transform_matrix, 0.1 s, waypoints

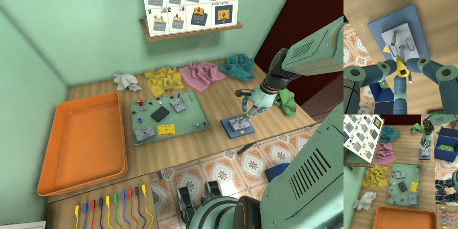R 329 -202 135, 1 0 -100, 69 -73 0, 16, tips 0 -14 146, 15 9 147, -14 7 147. Base. Camera 47 197 633, 55 -10 -83, -18 -98 0
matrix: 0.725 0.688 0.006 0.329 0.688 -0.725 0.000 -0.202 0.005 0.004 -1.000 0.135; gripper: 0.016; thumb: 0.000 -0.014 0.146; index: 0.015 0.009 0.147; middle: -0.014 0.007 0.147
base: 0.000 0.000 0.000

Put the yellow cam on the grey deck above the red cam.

matrix: 0.711 0.703 0.018 0.330 0.703 -0.711 -0.003 -0.202 0.011 0.014 -1.000 0.127; gripper: 0.001; thumb: 0.000 -0.013 0.146; index: 0.013 0.007 0.147; middle: -0.012 0.006 0.146
